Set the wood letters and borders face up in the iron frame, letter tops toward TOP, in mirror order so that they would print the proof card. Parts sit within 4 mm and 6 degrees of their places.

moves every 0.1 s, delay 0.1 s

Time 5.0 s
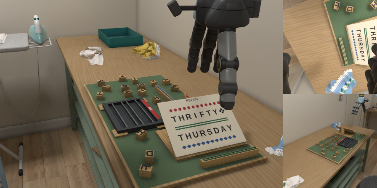C525 R537551382500600500500500600152t500408676i530590678m500590678r470590678e496374381

hold
Ri500503499r500503499
Ri500513494r500513494
Ri500520490r500520490
Ri500528482r500528482
Ri500522485r500522485
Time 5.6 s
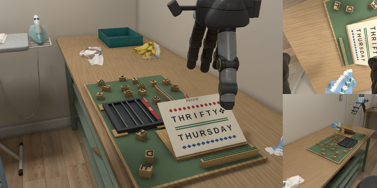C525 R537551382500600500500500600152t500408676i530605672m500590678r470605672e496374381

Ri500515489r500515489
Ri500508494r500508494
hold
hold
R500500504500501500500t500504500m500497500
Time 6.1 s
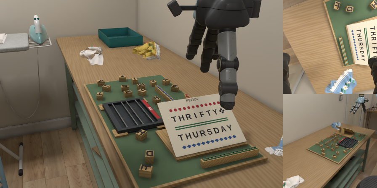C525 R537551382500600500500500600152t500407676i530624658m500590678r470624658e496374381

R499501509500502500500t500507500m500493500
R498504520500503500500t500510500m500490500
R497506531500505500500t500511500m500489500
R497508539500507500500t500510499m500490499
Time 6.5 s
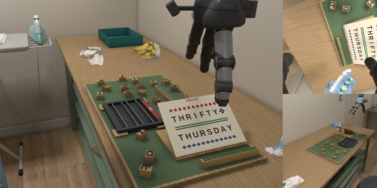C525 R537552387500600500503500600142t500416676i530623658m500581679r470623658e497374384

R496509542500508500500t500508499m500490499
R496510541500508500500t500507499m500490499
R496510541501507500500t500506500m500489500
R497510542501507500500t500507500m500489500
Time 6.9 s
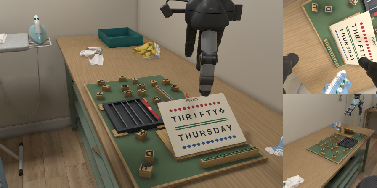C525 R535556404500600500514500599120t500425676i530623658m500568678r470623658e501376398

R497510542500507500500t500507500m500488500
R497510542500508500500t500508500m500488500
R496511541500508500500t500509500m500488500
R496511541501507500500t500509500m500488500
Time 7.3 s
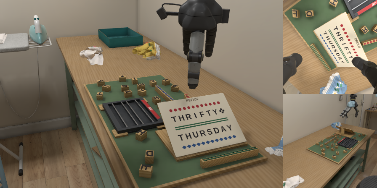C525 R534560421500600501525499597098t500433676i530623658m500555678r470623658e503379413

R497511541501507499500t500509500m500488500
R497511541501507499500t500509500m500488500
R496512541500507500500t500509500m500488500
R496511541500507500500t500509500m500495500
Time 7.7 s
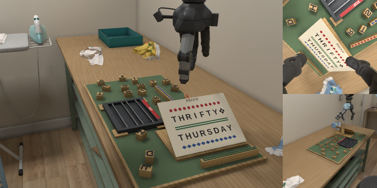C525 R533565437501600501535498594075t500442676i530623658m500541678r470623658e505383427

R496511541500508500500t500510500m500495500
R496512541501508500500t500511500m500496500
R496512541501507500500t500512500
R497512541501507499500t500512500
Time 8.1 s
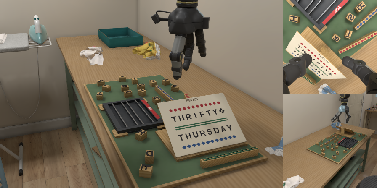C525 R532569454501600502545498589058t500453676i530623658m500534678r470623658e504388441

R497512541500507499500t500503499i500501499m500495499r500501499
R496513541500507499500t500510497i500498502m500482495r500498502
R496513540500507500500t500502500i500501499m500501501r500501499
R497513540501508500500t500501500i500502498m500502501r500502498
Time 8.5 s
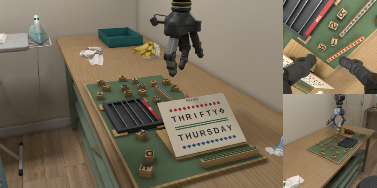C525 R530575471501600502554498584038t500463675i530622659m500524676r470622659e502393456

R497512540501508499500t500501501m500510502
R497513541501507499500i500503497m500505501r500503497
R496513541500507499500e486516536
R496514540500507500500e485517535
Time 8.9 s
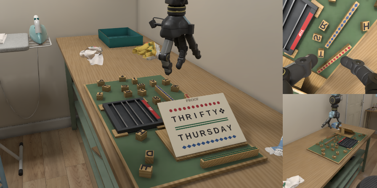C525 R530580487502600502562497578045t500464675i530622659m500532678r470622659e499399469

R497513540501507500500e485518533
R497514540501507499500e485519531
R497513540501507499500
R496514540500507499500
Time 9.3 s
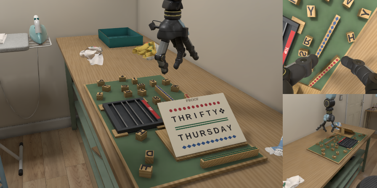C525 R528585503502600502570497571045t500465675i530622659m500533678r470622659e493406483

R497514540500508499500
R496515540500507499500
R497515540501507499500
R496515539501507499500
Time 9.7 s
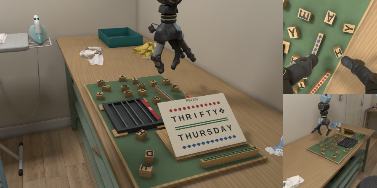C525 R527591520503600502577497564045t500465675i530622659m500533678r470622659e485415495

R497514536501507499500
R497512531501506500500
R498509521
R500505511500502500500
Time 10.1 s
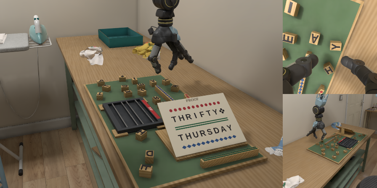C525 R526596533503600502582496557045t500465675i530622659m500533678r470622659e479424504

hold
R500499501
hold
hold
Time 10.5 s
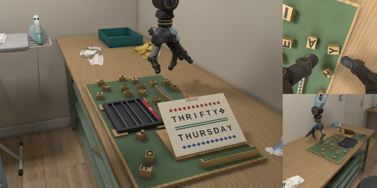C525 R526598536503600502583496555045t500465675i530622659m500533678r470622659e477427506

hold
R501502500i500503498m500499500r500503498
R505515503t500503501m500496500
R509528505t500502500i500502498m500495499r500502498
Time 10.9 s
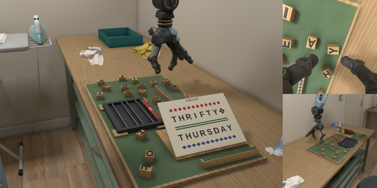C525 R526598536503600502583496555045t500465676i530623658m500533678r470623658e477427506

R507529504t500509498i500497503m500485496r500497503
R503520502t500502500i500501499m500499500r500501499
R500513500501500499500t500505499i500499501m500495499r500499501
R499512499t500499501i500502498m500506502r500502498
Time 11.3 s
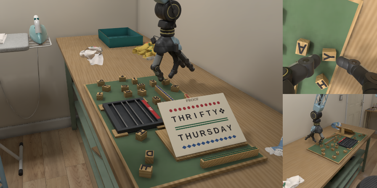C525 R529608537503600502583497555031t500470675i530623658m500524677r470623659e479437507

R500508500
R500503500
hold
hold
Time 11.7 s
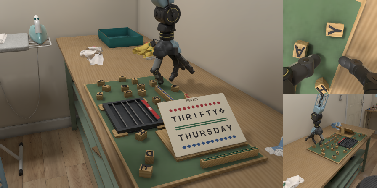C525 R529611537504600502583496555036t500469676i530625657m500528678r470625657e479440507

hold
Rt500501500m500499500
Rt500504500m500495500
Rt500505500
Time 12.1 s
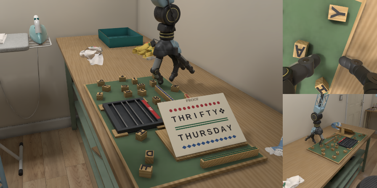C525 R529611537504600502583496555036t500469676i530625657m500528678r470625657e480440506

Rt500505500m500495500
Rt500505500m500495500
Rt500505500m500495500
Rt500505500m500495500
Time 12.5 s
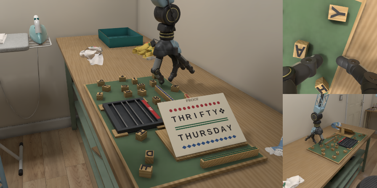C525 R529611537504600502583496555024t500475676i530625657m500522678r470625657e480440506

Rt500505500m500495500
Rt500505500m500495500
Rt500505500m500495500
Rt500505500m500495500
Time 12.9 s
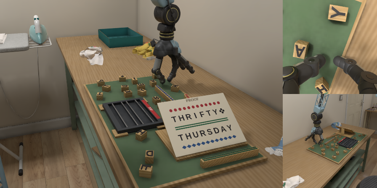C525 R529611537504600502583496555014t500480676i530625657m500517678r470625657e480440506

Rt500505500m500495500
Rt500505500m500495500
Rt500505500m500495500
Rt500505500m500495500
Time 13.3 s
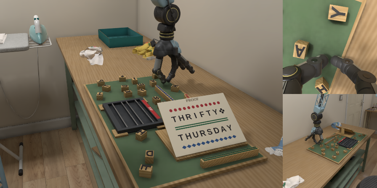C525 R529611537504600502583496555002t500486676i530625657m500511678r470625657e480440506

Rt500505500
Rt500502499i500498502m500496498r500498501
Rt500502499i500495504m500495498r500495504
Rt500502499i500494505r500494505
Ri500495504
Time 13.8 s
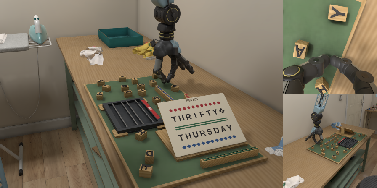C525 R529611537504600502583496555000t500488676i530623658m500508678r470622658e480440506

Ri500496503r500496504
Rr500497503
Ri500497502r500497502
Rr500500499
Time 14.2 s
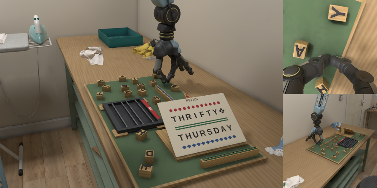C525 R529611537504600502583496555000t500488676i530617663m500508678r470618663e480440506

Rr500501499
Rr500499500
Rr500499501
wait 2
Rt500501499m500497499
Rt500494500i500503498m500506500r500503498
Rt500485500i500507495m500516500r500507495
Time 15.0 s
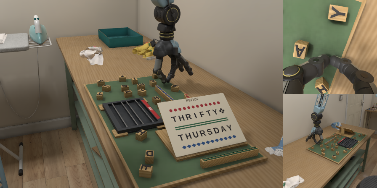C525 R529611537504600502583496555000t500488676i530616664m500508678r470616664e480440506

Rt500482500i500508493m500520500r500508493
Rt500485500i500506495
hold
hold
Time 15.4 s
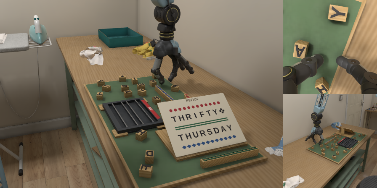C525 R529611537504600502583496555029t500473676i530623658m500525678r470623658e480440506

hold
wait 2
R500487500t500498500m500502500
R499475502t500496500m500504500
R494474511500501500500e487480507
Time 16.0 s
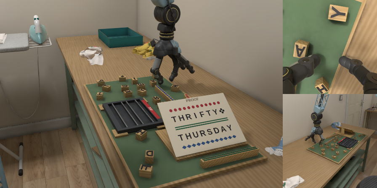C525 R528610537504600502583496555037t500469676i530625657m500529678r470624657e479439506

R487485522500503500500e477493516
R480496537500505500500e469506523
R477501545500506500500e465513525
R479504538500505500500e473516520
